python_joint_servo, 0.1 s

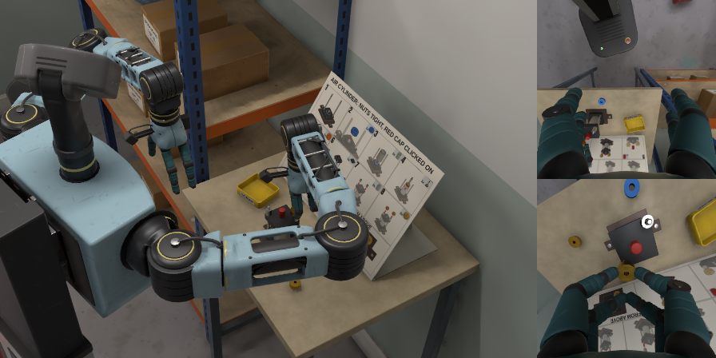R joints 90 41 -90 103 85 -91 8, 481 -151 129, 7 -5 -100, 59 81 0, 18, tips 19 -17 131, 19 17 131, -19 5 126, -19 -6 126. L joints 91 32 -69 131 105 -105 -5, 290 67 232, 0 0 -100, 27 96 0, 112, tips 19 66 131, 19 -66 131, -19 -66 131, -19 66 131. Torso joints 662. Base. Camera -340 -859 1255, 51 51 -69, 71 -70 1
right.servo_j([1.569, 0.717, -1.571, 1.796, 1.486, -1.581, 0.141])
right.gripper.move(0.018)
right.move_thumb(0.019, -0.017, 0.131)
right.move_index(0.019, 0.017, 0.131)
right.move_middle(-0.019, 0.005, 0.126)
right.move_ring(-0.019, -0.006, 0.126)
left.servo_j([1.589, 0.559, -1.209, 2.286, 1.829, -1.839, -0.080])
left.gripper.move(0.112)
left.move_thumb(0.019, 0.066, 0.131)
left.move_index(0.019, -0.066, 0.131)
left.move_middle(-0.019, -0.066, 0.131)
left.move_ring(-0.019, 0.066, 0.131)
torso.move(0.662)
base.move(0.000, 0.000, 0.000)

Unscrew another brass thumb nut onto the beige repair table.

right.servo_j([1.571, 0.715, -1.575, 1.793, 1.498, -1.526, -0.522])
right.gripper.move(0.003)
right.move_thumb(0.019, -0.001, 0.123)
right.move_index(0.019, -0.007, 0.119)
right.move_middle(-0.019, -0.004, 0.121)
right.move_ring(-0.019, 0.004, 0.121)
left.servo_j([1.587, 0.560, -1.211, 2.287, 1.826, -1.837, -0.080])
torso.move(0.664)
